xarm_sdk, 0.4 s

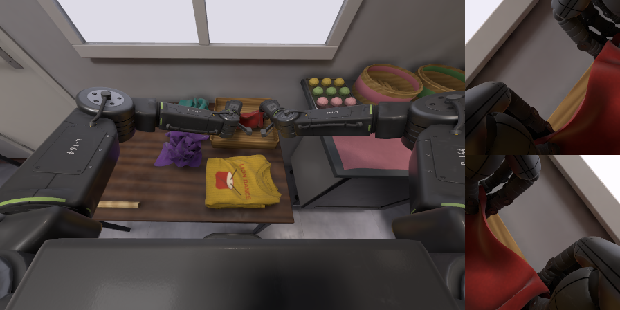R 626 -133 864, 49 -1 -87, 81 37 46, 0, tips 14 34 103, 19 45 105, 3 46 104, -10 41 102, -23 42 92. L 629 -18 862, 48 0 -87, -85 25 -47, 0, tips 14 -32 104, 18 -43 106, 4 -42 105, -11 -39 102, -23 -39 91. Base. Head 0 58. Camera 124 -1 1338, 53 0 -85, 0 -100 0
right.set_servo_cartesian([625.9, -133.4, 864.0, 152.4, 10.7, 108.9])
right.set_gripper_position(0)
right.move_thumb(13.8, 33.7, 103.1)
right.move_index(19.2, 45.4, 105.3)
right.move_middle(3.3, 46.2, 104.3)
right.move_ring(-10.1, 40.9, 102.3)
right.move_little(-22.7, 42.3, 91.8)
left.set_servo_cartesian([628.8, -17.5, 861.9, -151.8, 7.0, -102.8])
left.set_gripper_position(0)
left.move_thumb(14.0, -31.6, 103.9)
left.move_index(18.5, -43.5, 105.9)
left.move_middle(3.9, -42.5, 105.1)
left.move_ring(-10.9, -38.7, 102.4)
left.move_little(-23.4, -39.4, 91.5)
base.move(0.0, 0.0, 0.0)
head.move(0.1, 57.9)

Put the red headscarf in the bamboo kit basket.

right.set_servo_cartesian([610.9, -133.0, 842.7, 160.3, 7.8, 110.1])
right.move_thumb(14.2, 47.0, 97.6)
right.move_index(17.4, 35.3, 101.1)
right.move_middle(3.5, 42.8, 102.8)
right.move_ring(-10.1, 40.8, 102.2)
right.move_little(-22.6, 42.2, 91.8)
left.set_servo_cartesian([614.6, -17.6, 841.1, -159.4, 5.3, -103.6])
left.move_thumb(14.9, -48.6, 96.9)
left.move_index(16.6, -31.6, 100.9)
left.move_middle(3.5, -38.4, 102.6)
left.move_ring(-10.9, -39.4, 102.3)
head.move(0.2, 57.8)
